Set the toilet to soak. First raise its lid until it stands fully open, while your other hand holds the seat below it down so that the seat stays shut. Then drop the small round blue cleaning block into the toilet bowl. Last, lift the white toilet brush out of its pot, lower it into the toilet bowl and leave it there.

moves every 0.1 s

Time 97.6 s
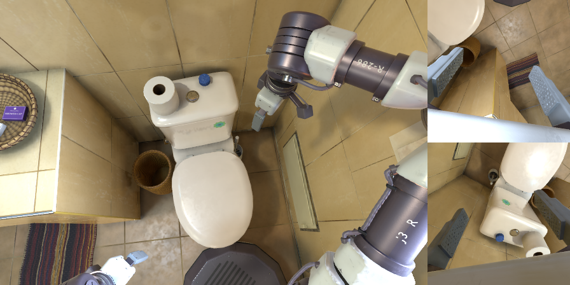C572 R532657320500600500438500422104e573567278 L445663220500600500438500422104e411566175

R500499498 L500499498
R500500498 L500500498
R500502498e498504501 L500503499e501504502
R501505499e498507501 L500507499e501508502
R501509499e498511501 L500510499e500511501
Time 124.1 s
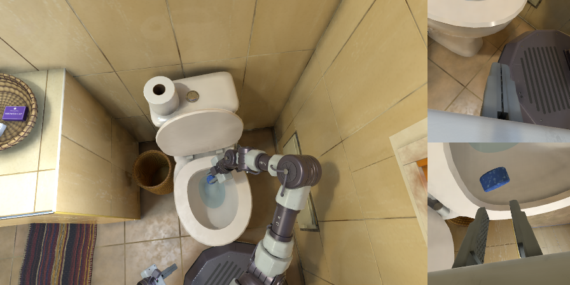C572 R486793299451585482535500406032e557684285 L455792210563565541554500416000e382735126

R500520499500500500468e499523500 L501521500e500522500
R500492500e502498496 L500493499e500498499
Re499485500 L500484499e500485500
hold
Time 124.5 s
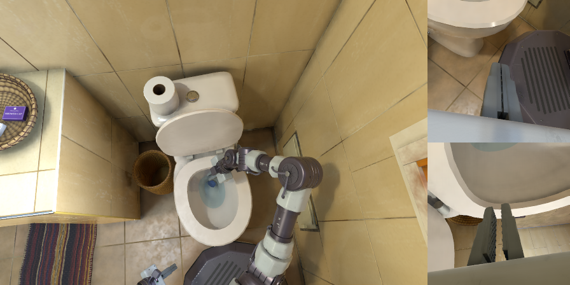C572 R486792299451585482535501406006e558685283 L455792210563565541554500416000e382735125

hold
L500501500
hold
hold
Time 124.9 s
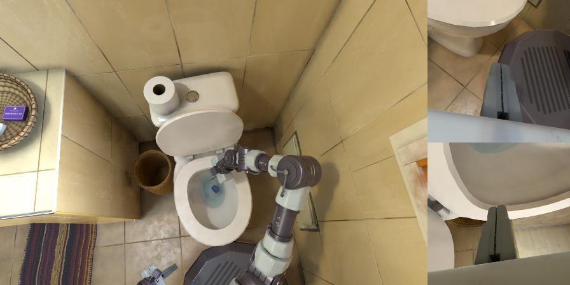C572 R486794299451585482535500406000e557685284 L455793210563565541554500416000e382736126

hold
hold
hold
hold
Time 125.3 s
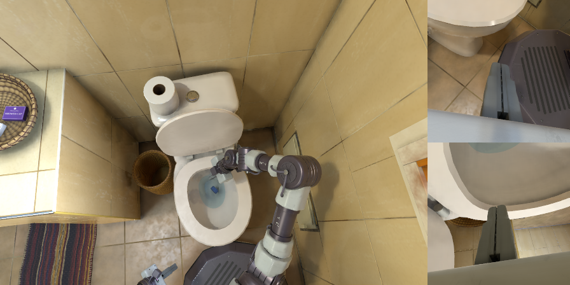C572 R486794299451585482535500406000e557685284 L455793210563565541554500416000e382736126

R500498500500503501520
R500496501500507502540
R505495506501511503540
R513496512501514504540
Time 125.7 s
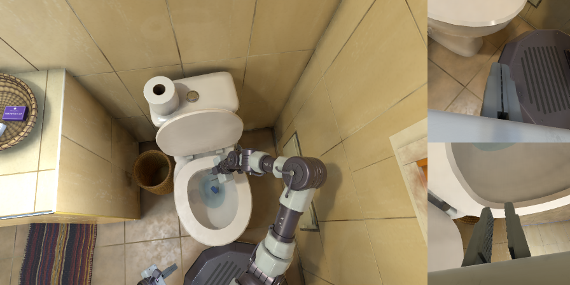C572 R487792301447584488524502403023e561686283 L455793210563565541554500416000e382736126

R525501522500516503540e527507495
R535505530500516502500e526507495
R541508534501515501500e523508495
R543509534501514500512
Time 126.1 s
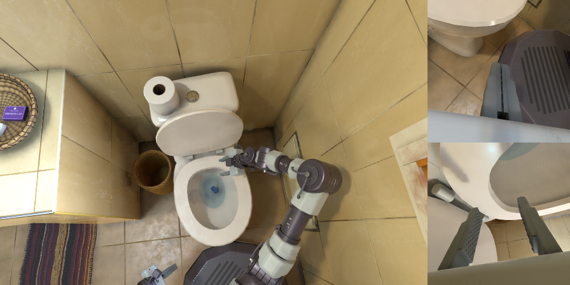C572 R502795314443582501502502400058e572689281 L455793210563565541554500416000e382735126

R542509534500513500500
R541510534500513500500
R538512536501513501500
R535515539501514503500e512522504
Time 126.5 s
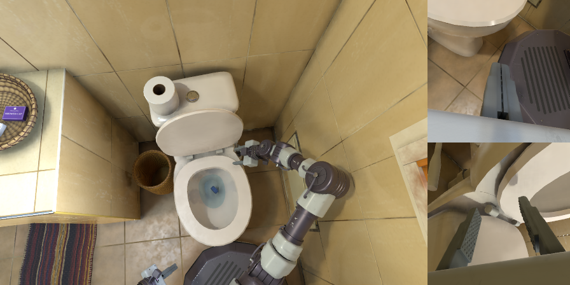C572 R516799327443582510486502401058e580694279 L455793210563565541554500416000e382736126

R528519542501514505500
R520523543502515506500
R508526544503514509500
R500528542503513510500
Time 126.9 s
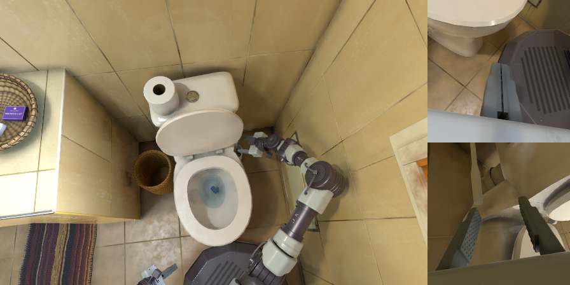C572 R525810347438575525464501407058e585710283 L455793210563565541555500416000e382736126

R496525536503511510500
R496518527503509508500
R497509515
hold
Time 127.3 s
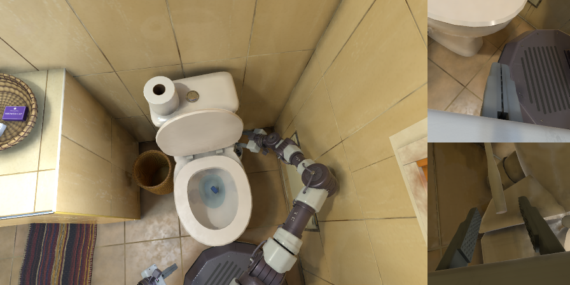C572 R524817356434568533455500411058e587727285 L455793210563565541554500416000e382736126

R500498500501501500500
hold
hold
hold
